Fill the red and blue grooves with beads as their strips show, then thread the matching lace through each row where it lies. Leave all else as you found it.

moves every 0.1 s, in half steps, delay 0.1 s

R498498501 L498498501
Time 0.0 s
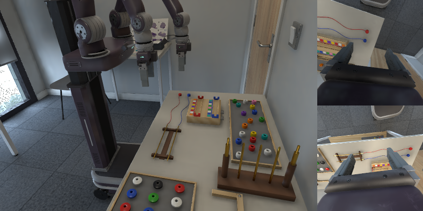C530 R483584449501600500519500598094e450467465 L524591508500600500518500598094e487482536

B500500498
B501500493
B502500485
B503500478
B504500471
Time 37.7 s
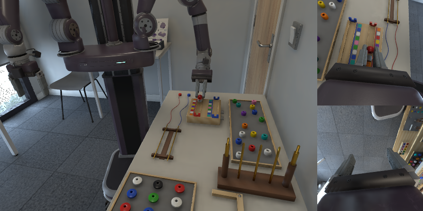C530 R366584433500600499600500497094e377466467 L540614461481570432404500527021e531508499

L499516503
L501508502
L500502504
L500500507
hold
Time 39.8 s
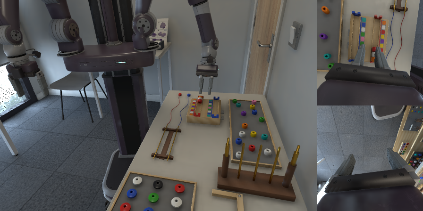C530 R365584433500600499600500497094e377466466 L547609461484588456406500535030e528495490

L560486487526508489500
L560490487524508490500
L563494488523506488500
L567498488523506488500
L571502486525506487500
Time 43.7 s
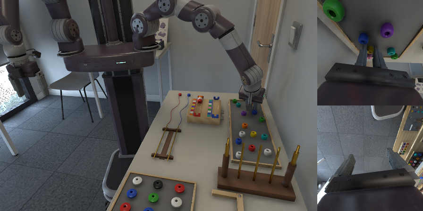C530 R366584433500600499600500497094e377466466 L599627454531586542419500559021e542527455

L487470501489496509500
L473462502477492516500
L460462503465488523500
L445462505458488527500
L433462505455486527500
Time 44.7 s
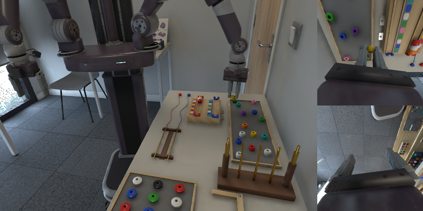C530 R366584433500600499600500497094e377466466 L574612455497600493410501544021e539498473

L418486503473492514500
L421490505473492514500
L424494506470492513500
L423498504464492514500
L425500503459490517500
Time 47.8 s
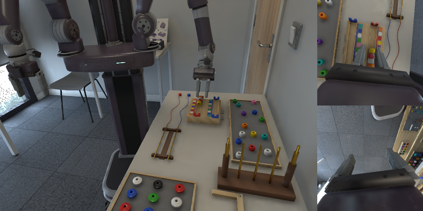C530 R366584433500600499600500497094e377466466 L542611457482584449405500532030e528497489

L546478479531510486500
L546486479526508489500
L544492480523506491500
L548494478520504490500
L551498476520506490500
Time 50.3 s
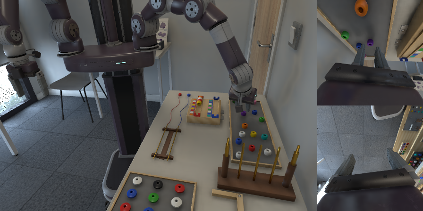C530 R366584433500600499600500497094e377466466 L584620439531586542419501558030e533517445

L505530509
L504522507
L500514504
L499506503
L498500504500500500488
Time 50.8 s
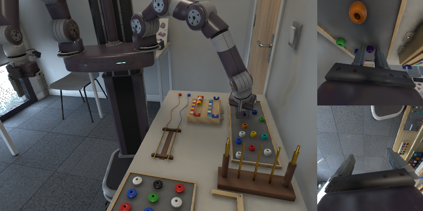C530 R366584433500600499600500497094e377466466 L585627440530586542419500558030e535523445

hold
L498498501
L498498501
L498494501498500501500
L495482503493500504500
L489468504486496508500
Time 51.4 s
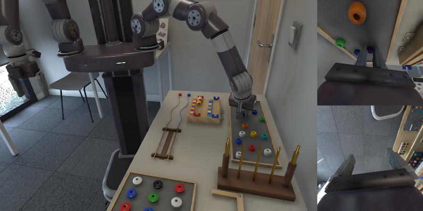C530 R366584433500600499600500497094e377466466 L585627441530586542419500558021e535523445

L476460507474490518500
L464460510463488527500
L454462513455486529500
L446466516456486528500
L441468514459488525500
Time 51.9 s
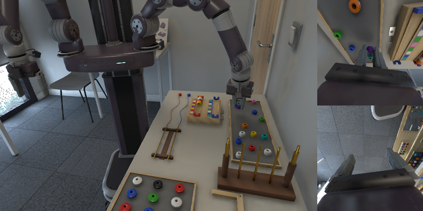C530 R366584433500600499600500497094e377466466 L578618442512598518414501552021e537506455

L437470515463488520500
L434476519470490516500
L436480517473492514500
L437484515476492514500
L439486515478494513500
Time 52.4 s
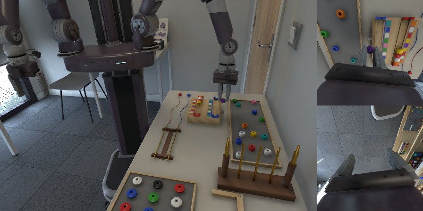C530 R366584433500600499600500497094e377466466 L561612447495599487410501543021e535493468

L441490514475494513500
L443494513472492512500
L442496516465490516500
L442500516457488519500
L453504512452488517500
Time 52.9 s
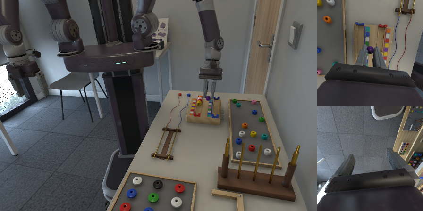C530 R366584433500600499600500497094e377466466 L546610450485591462407500536021e529493480

L467508508453488514500
L478520506467490511500
L486530504483494506500
L492530502
L497526502
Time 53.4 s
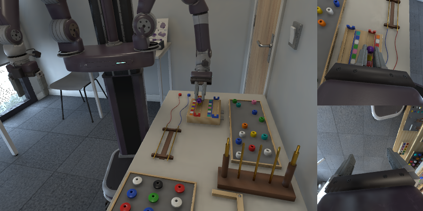C530 R366584433500600499600500497094e376466466 L537614453481571432404500527021e532506493

L499518503
L499508503
L500502504
L501500506
L500500507
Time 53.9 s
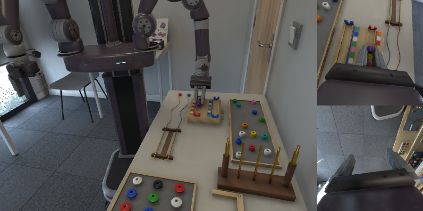C530 R366584433500600499600500497094e377466466 L537618453481571432404500527021e534510493

hold
hold
hold
hold
L499498503500500500510
L499498503500500500509
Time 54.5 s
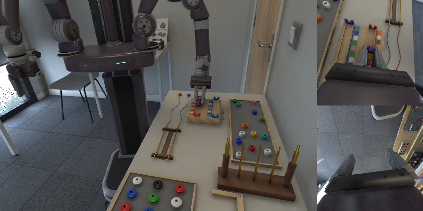C530 R366584433500600499600500497094e377466466 L537619454481571432404500527021e534510494

hold
hold
L499492498
L501480497502502499500
L505468492508508498500
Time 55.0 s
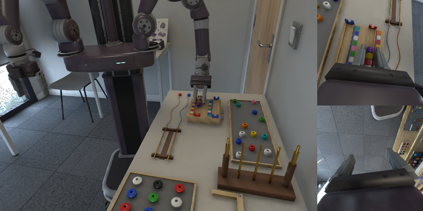C530 R366584433500600499600500497094e377466466 L538618454481571432404500527030e534510494

L510464485517516494500
L517464474531526489500
L526466461539534484500
L534470452540536481500
L541476448533530480500
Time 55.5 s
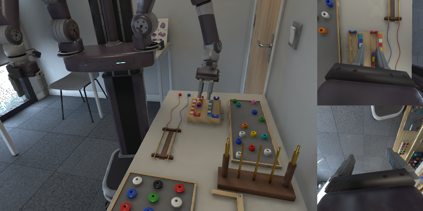C530 R365584433500600499600500497094e377466466 L543608447477587457412500547030e530496482

L542484445526526482500
L543488444524524481500
L546494440524524478500
L548498436525526476500
Re499500498 L550502435526530473500e491528435
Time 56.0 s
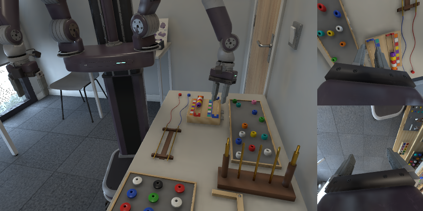C530 R366584433500600499600500497094e377466466 L555605431487598486427500568030e530492463

L551506434526532470500
L551512437525534464500
L548516441525536460500
L544518445524538455500
L545522450521538453500
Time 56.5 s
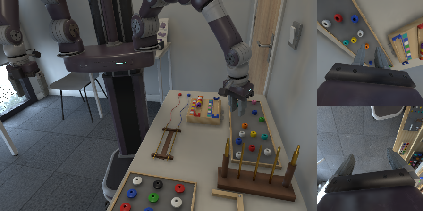C530 R366584433500600499600500497094e376466466 L568609413518598510452500588030e526502445

L538528459516536457500
L531530470513528467500
L522528482507518477500
L513522495
L505514501
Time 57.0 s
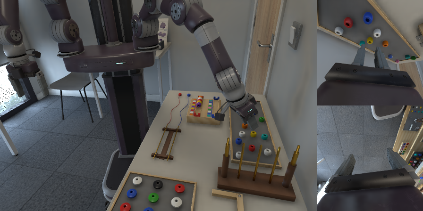C530 R366584433500600499600500497094e376466466 L577616402549586513475500597030e521517436

L502506503
L500502504
hold
hold
hold
L503514505
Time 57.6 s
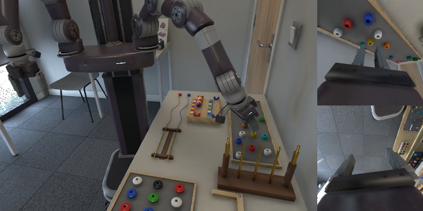C530 R366584433500600499600500497094e376466466 L578618403549586513475500597030e521519435

L509530507
L510536505
L509534504
L507524503
L503514505
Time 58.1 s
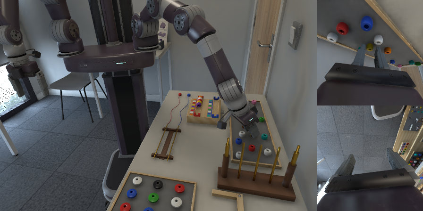C530 R366584433500600499600500497094e376466466 L580625403549586513475500597030e523526435

hold
L499500503499502498488
hold
L498500501500500500500
hold
